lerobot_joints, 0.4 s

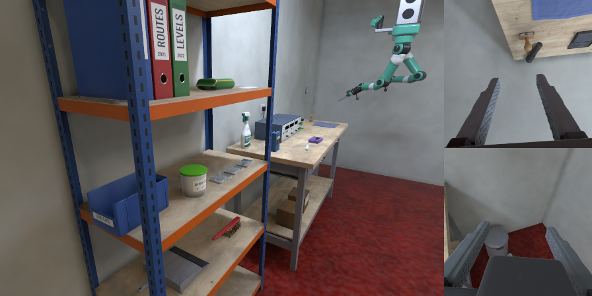R joints 26 -49 139 1 -29 -1, 218 -306 1258, 79 -38 -48, -43 -90 0, 80. L joints -41 17 68 -42 -47 56, 459 -44 1153, 80 -5 -60, 6 100 0, 51. Torso joints 637. Base. Camera 38 2912 1457, 52 -80 -30, -84 -55 0
{"right_j1.pos": 26.3, "right_j2.pos": -48.6, "right_j3.pos": 138.9, "right_j4.pos": 1.2, "right_j5.pos": -29.0, "right_j6.pos": -1.2, "right_grip.pos": 100, "left_j1.pos": -40.9, "left_j2.pos": 16.9, "left_j3.pos": 68.2, "left_j4.pos": -41.9, "left_j5.pos": -46.9, "left_j6.pos": 56.4, "left_grip.pos": 64, "t1.pos": 636.6, "forward.pos": 0.0, "left.pos": 0.0, "turn_left.pos": 0.0}

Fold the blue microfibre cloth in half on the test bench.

{"right_j1.pos": 27.5, "right_j2.pos": -48.6, "right_j3.pos": 138.9, "right_j4.pos": 3.2, "right_j5.pos": -29.1, "right_j6.pos": -3.5, "right_grip.pos": 100, "left_j1.pos": -41.0, "left_j2.pos": 16.9, "left_j3.pos": 68.2, "left_j4.pos": -41.8, "left_j5.pos": -46.9, "left_j6.pos": 56.5, "left_grip.pos": 64, "t1.pos": 636.6, "forward.pos": 47.5, "left.pos": 55.1, "turn_left.pos": 1.2}
